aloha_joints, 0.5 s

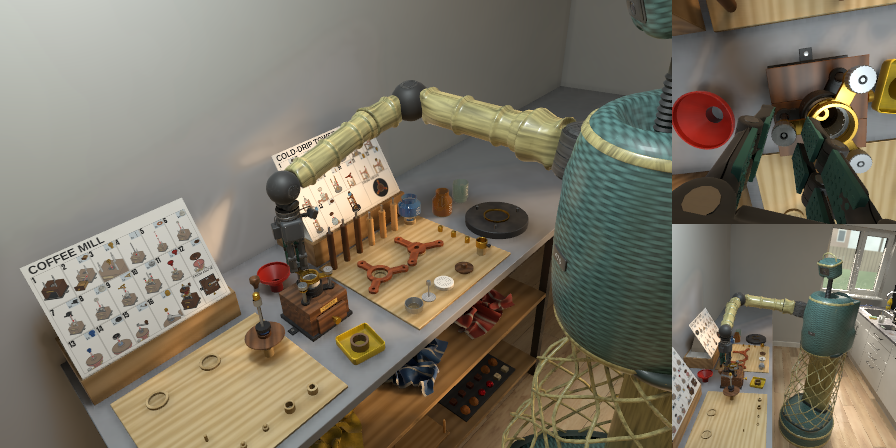R joints 98 52 74 97 -87 -79 -153, 782 -307 172, 0 0 -100, -31 95 -1, 31. Torso joints 707. Base. Camera 585 813 968, 6 -85 -52, -99 0 -11
[1.704, 0.905, 1.287, 1.696, -1.518, -1.384, -2.676, 0.28, 0.707, 0.000, 0.000, 0.000]

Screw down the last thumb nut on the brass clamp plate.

[1.703, 0.906, 1.287, 1.695, -1.518, -1.383, -2.679, 0.18, 0.707, 0.000, 0.000, 0.000]
